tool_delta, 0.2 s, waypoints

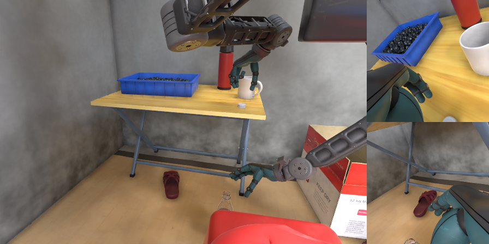R 212 493 671, -75 64 -16, -21 0 98, 96, tips 15 -12 123, 21 106 124, 4 106 125, -13 107 122. L 235 153 828, 0 100 0, 68 0 -73, 56, tips 15 -12 124, 24 -82 125, 7 -83 125, -10 -40 66. Base. Camera 740, 0 34 94, 100 0 0

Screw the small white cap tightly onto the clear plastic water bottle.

R496499504t500500500 L500500506t500500500i500500500m500500500r500500500 B500500500
